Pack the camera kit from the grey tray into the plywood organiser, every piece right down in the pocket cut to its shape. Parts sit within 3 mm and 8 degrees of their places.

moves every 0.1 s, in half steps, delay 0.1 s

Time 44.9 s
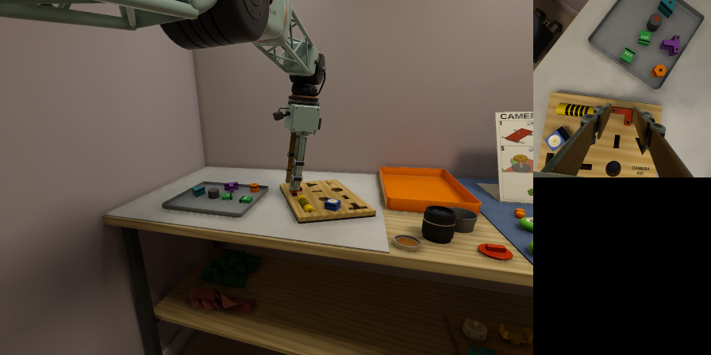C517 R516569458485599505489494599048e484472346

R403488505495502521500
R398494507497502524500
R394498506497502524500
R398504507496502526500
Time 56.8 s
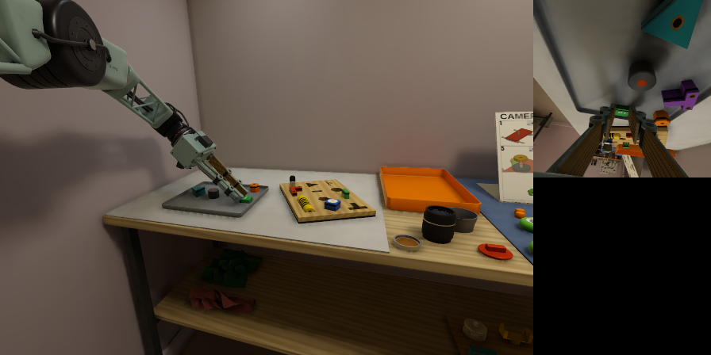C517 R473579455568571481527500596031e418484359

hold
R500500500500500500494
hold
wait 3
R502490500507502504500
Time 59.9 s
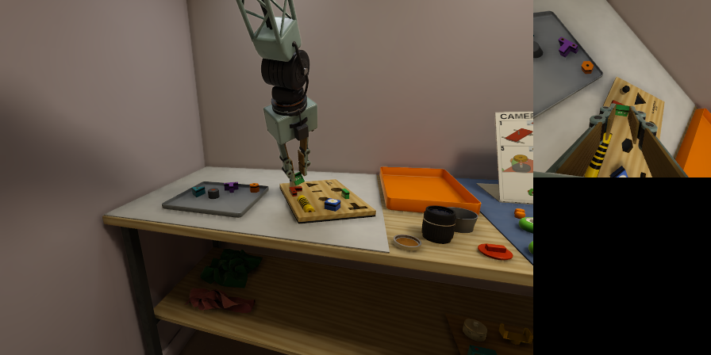C517 R523563455510585552591471530031e480416327

R530504502513506517500
R530504502514506519500
R534506503516508522500
R542506503517510524500
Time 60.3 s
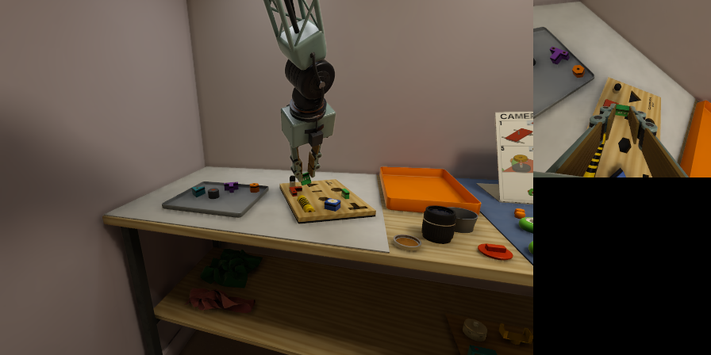C517 R530564455502581559596481522031e489419325

R544510503519510527500
R538516502517508526500
R526520504516506522500
R514522501510504512500
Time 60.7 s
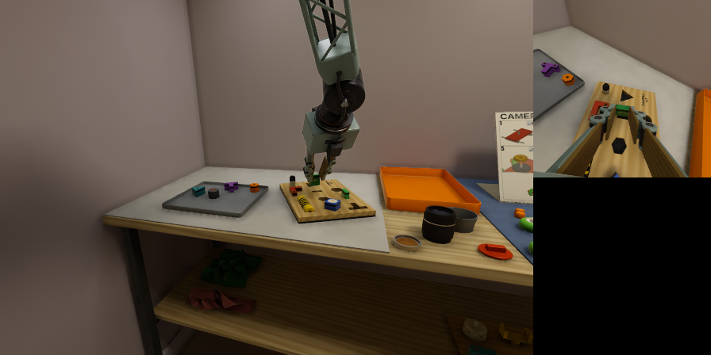C517 R538566455494574567599495514031e498425323

R504522501
R500512500
hold
R498500500500500500500
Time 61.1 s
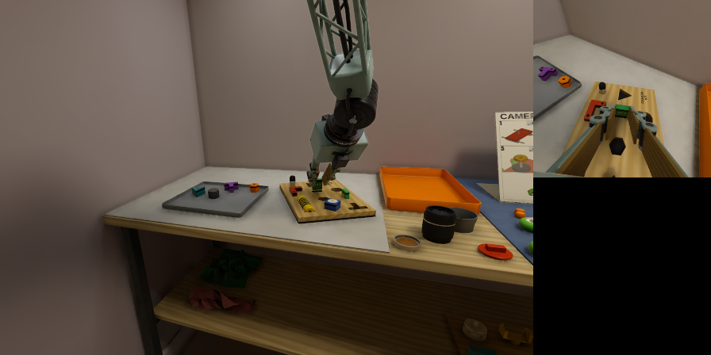C517 R540570455491571570599500512031e502429323

hold
R500500500
R500502500
R498506500
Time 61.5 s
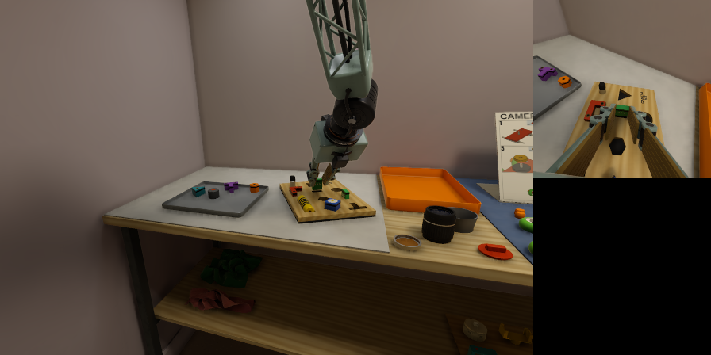C517 R540570455491571570599500512031e502429323

R498508500500500498500
R500510500
R500510500
R500512500
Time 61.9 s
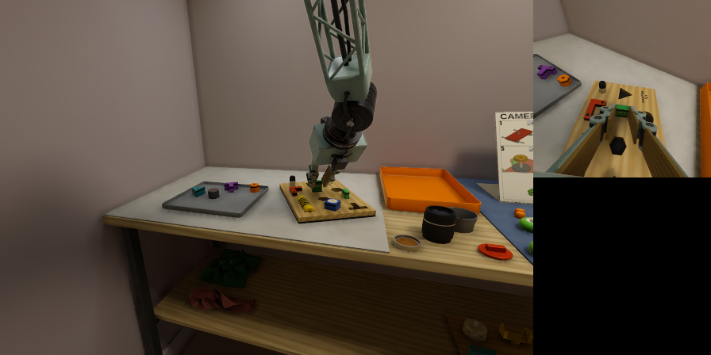C517 R539572455492571570599499512031e502430324

R500512500
R500512498
R500510500
R500506500
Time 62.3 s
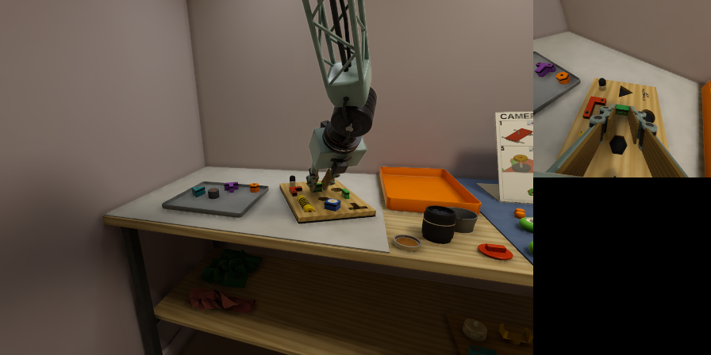C517 R539575455492571570599499513031e502432324

hold
hold
hold
R500500500500500500510
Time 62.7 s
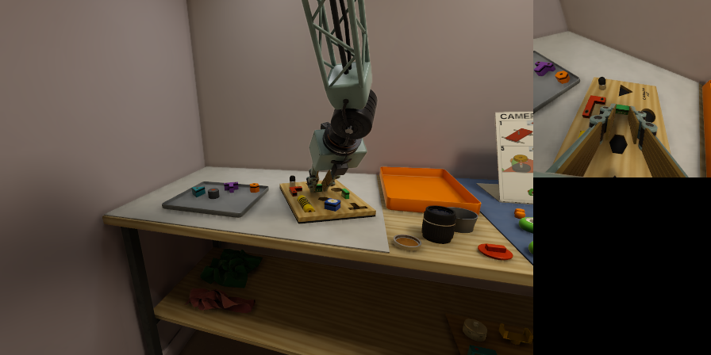C517 R539575455492571570599499513031e502432324

R500502500500500500507
hold
hold
hold
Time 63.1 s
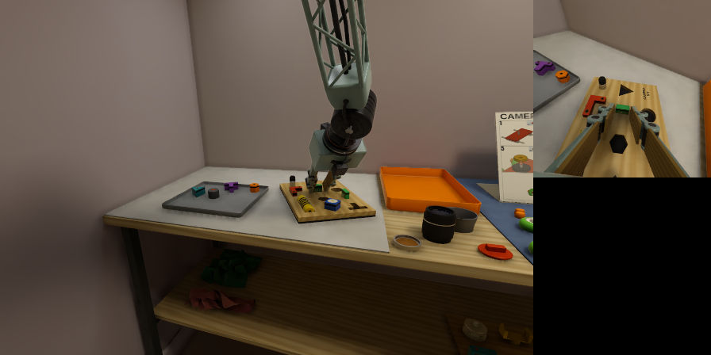C517 R539575455492571570599499513038e502432324

hold
R498476502500500500519
R491452502498498498500
R458444507495494497500
R422458512489490495500
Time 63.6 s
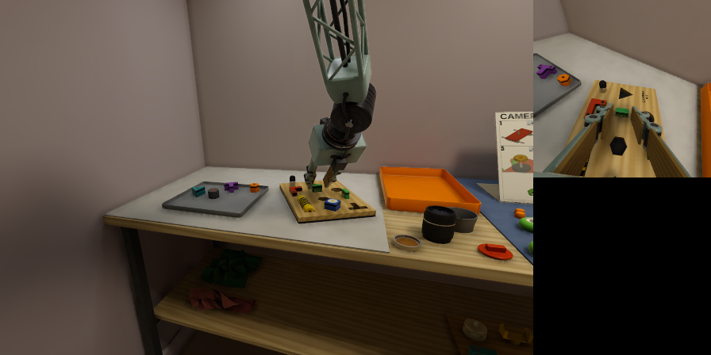C517 R538568455492571570599498514057e499426323

R398472519487490495500
R392482517487490495500
R389494519489488495500
R387498519489486495500
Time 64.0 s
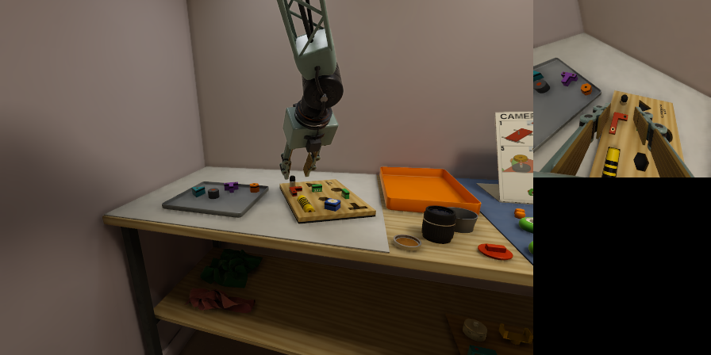C517 R516563459489577563598496522057e484419327

R387500519488486497500
R389498519488488497500
R391498519488488497500
R389498519488486497500
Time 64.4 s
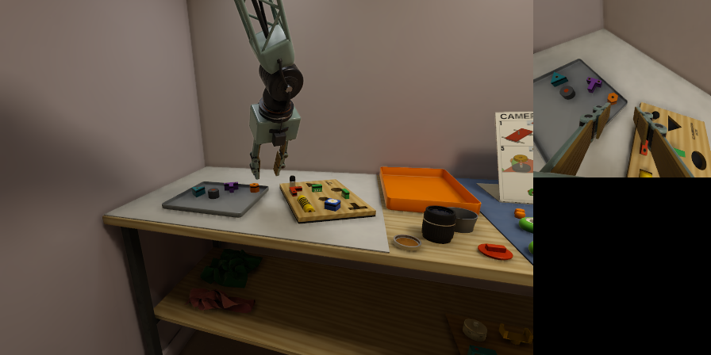C517 R491562464486582555595495531057e470418332

R389500519488486497500
R389498519490486498500
R389500519490488500500
R389502519490488500500
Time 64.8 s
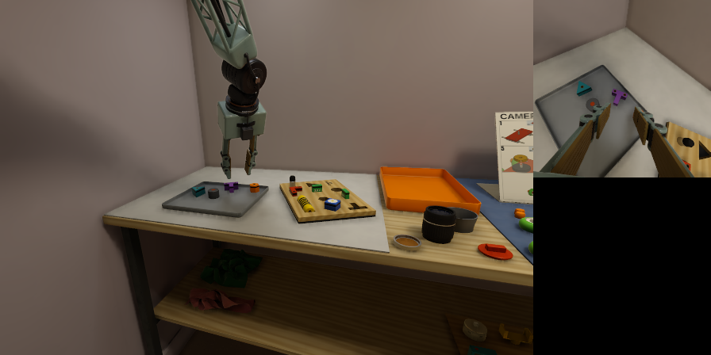C517 R470562467484586548592496539057e460419336

R391508519490486500500
R396514518492486500500
R413524516494488501500
R434528512494490501500
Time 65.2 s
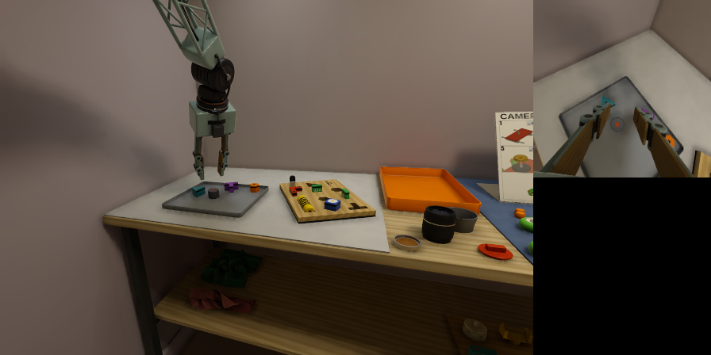C517 R444565472480590538587498549057e444426342

R461530508496494501500
R483526504500496502500
R496512499
hold
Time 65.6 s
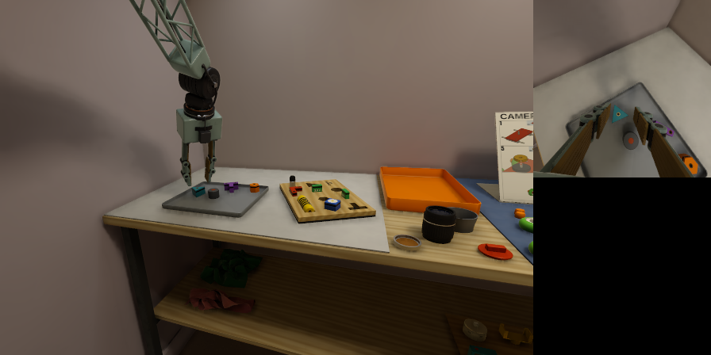C517 R436570474479592534585500553057e442431345

hold
hold
R498516500
R498528500
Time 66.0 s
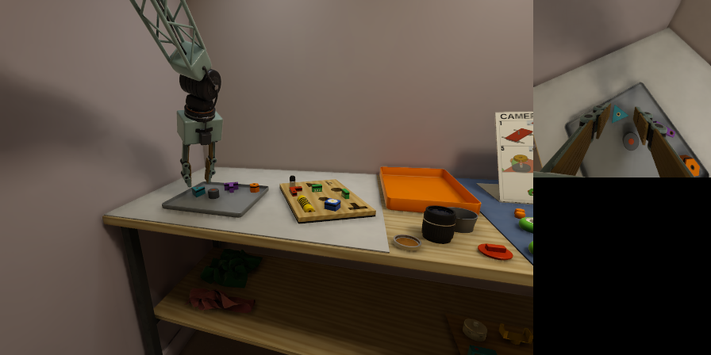C517 R437571474479591535585500553057e442431345

R498528502
R500514500
R500504500
hold
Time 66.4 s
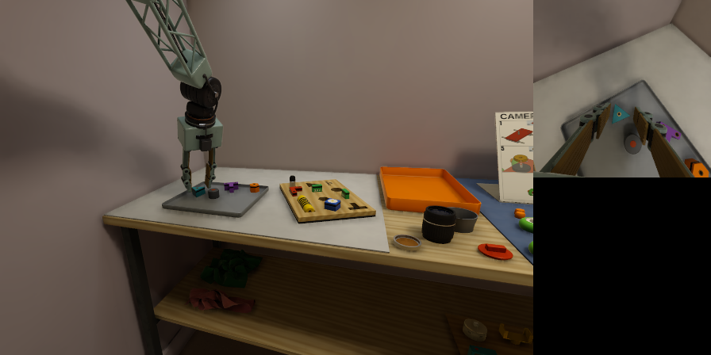C517 R436575474478591535585500553057e442434346

hold
R500500500500500500479
hold
hold
hold
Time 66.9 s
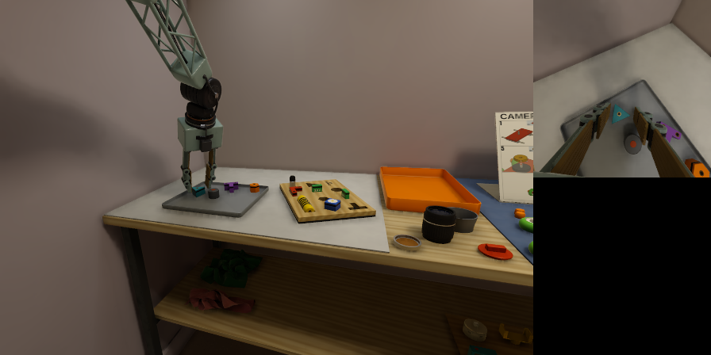C517 R436575474478591535585500553051e442434346

hold
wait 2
R500500500500500500494
hold
hold
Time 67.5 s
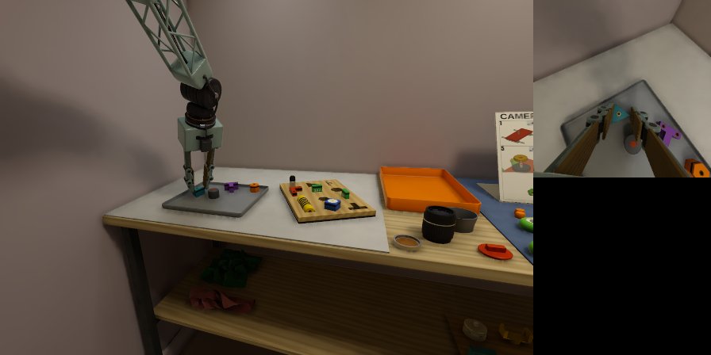C517 R436575474478591535585500553040e442434346

hold
hold
R504478499500502500500
R510452500498504500500
R529428500498508500500
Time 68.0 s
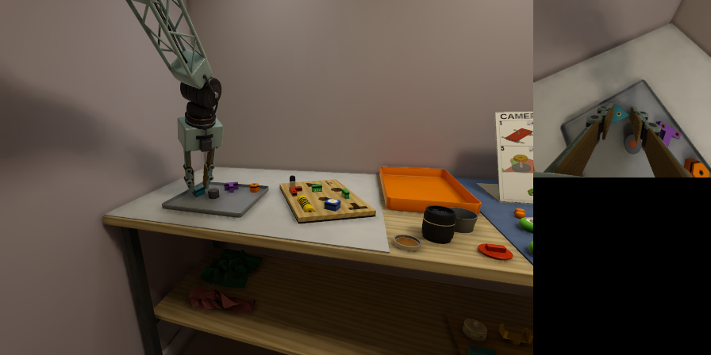C517 R437573474479591535585500552040e442430345

R551426503498510500500
R575440504498510500500
R593456506498510500500
R605480508500512500500
